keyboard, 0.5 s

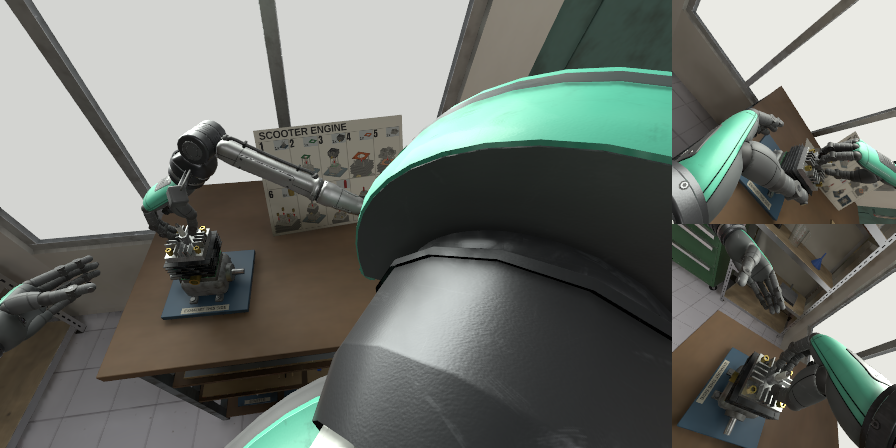R -318 432 375, -2 100 0, -100 -2 -6, 25, tips 15 27 124, 24 66 125, 6 67 125, -10 41 66, -21 39 60. L -444 427 267, 75 12 65, 65 -35 -68, 96, tips 15 12 123, 21 -106 124, 4 -106 125, -13 -107 122, -28 -104 102. Base. Head -54 48. Camera 643, 0 74 67, 100 0 0

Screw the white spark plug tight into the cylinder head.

R> f4 q5
